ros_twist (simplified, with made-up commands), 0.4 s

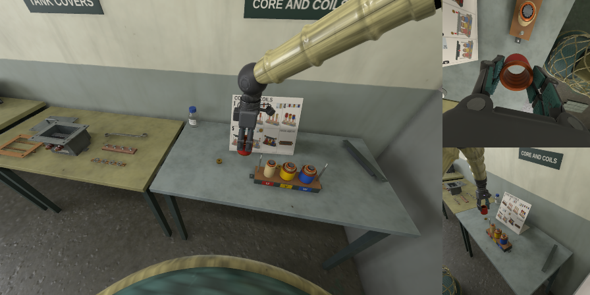R 631 14 214, 0 0 -100, -100 1 0, 55. Base. Camera 132 14 641, 72 13 -68, 18 -98 0

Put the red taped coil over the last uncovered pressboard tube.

twist: {linear: {x: 0.014, y: -0.212, z: 0.017}, angular: {x: 0.00, y: 0.00, z: 0.00}}
gripper: {position: 0.050}
cmd_vel: {linear: {x: 0.000, y: 0.000}, angular: {z: 0.000}}
